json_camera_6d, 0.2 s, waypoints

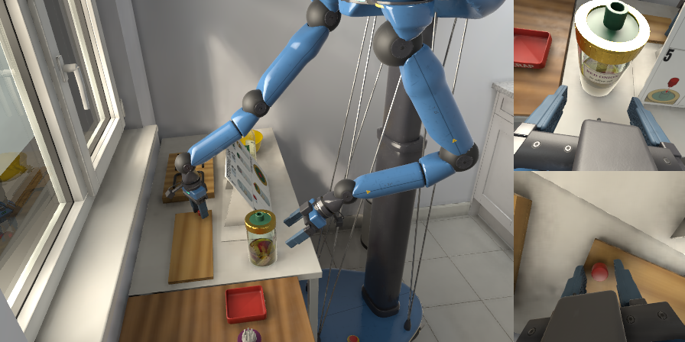R -213 154 1548, 15 81 56, 64 35 -68, 44. L 104 193 1290, -73 59 35, 0 -50 86, 94. Base. Camera 925, -6 -86 -50
{"right": {"position": [-0.213, 0.154, 1.548], "rotation": [0.749, -0.466, 0.470, 0.644, 0.349, -0.681], "gripper": 0.044}, "left": {"position": [0.104, 0.193, 1.290], "rotation": [-0.687, -0.629, -0.364, 0.002, -0.503, 0.864], "gripper": 0.094}, "base": [0.000, 0.000, 0.000]}

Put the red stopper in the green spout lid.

{"right": {"position": [-0.213, 0.154, 1.549], "rotation": [0.749, -0.466, 0.470, 0.644, 0.349, -0.681], "gripper": 0.004}, "left": {"position": [0.105, 0.193, 1.290], "rotation": [-0.686, -0.629, -0.364, 0.003, -0.503, 0.864], "gripper": 0.094}, "base": [0.000, 0.000, 0.000]}
